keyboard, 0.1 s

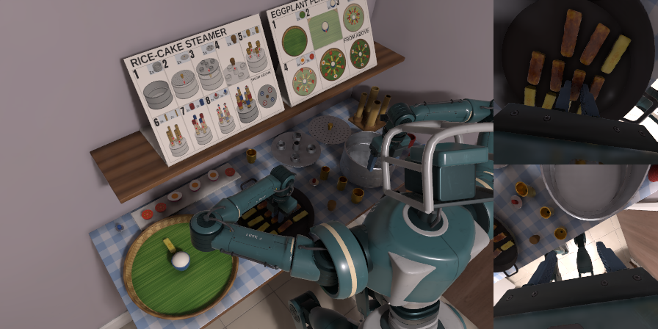R 454 903 829, 0 100 0, 95 0 32, 76. L 111 1060 726, 0 100 0, 71 0 -71, 19. Base. Camera 1090, 0 74 67, 100 0 0

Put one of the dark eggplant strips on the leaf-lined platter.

L> a11 r7 s3 e2 x3
